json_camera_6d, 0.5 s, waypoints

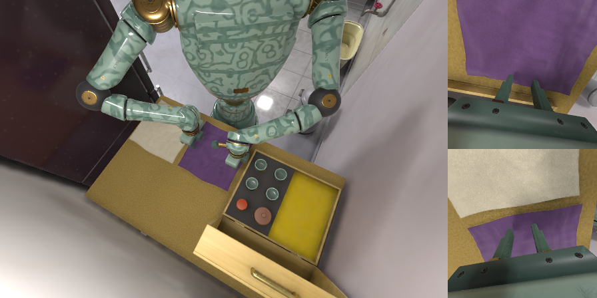R -125 -32 929, 2 38 92, 47 -82 33, 38. L 53 54 887, 2 39 92, 48 -81 33, 38. Base. Camera 880, -2 -38 -93
{"right": {"position": [-0.125, -0.032, 0.929], "rotation": [-0.880, -0.432, 0.197, 0.475, -0.817, 0.328], "gripper": 0.038}, "left": {"position": [0.053, 0.054, 0.887], "rotation": [-0.878, -0.433, 0.204, 0.478, -0.814, 0.329], "gripper": 0.038}, "base": [0.000, 0.000, 0.000]}

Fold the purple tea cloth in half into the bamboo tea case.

{"right": {"position": [-0.124, -0.023, 0.951], "rotation": [-0.880, -0.432, 0.197, 0.475, -0.817, 0.328], "gripper": 0.038}, "left": {"position": [0.054, 0.064, 0.911], "rotation": [-0.878, -0.434, 0.204, 0.478, -0.814, 0.329], "gripper": 0.038}, "base": [0.000, 0.000, 0.000]}
